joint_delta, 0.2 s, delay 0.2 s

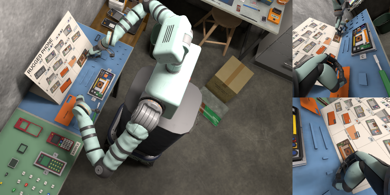R joints 55 51 -80 104 43 -50 68, 458 -116 817, 0 0 -100, 84 54 0, 10, tips 15 23 91, 14 55 92, 6 37 56. L joints 14 55 -30 122 -145 67 158, 374 198 863, 0 0 -100, -64 77 0, 0, tips 14 -35 88, 17 -43 89, 5 -37 55. Torso joints 296. Base. Camera 80 625 2297, -1 -40 -92, -91 -38 17

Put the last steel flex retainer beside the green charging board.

R504503501507507495501490t500504498i500495498m500500500 Lt504486491i503512491m500500498 B500500500
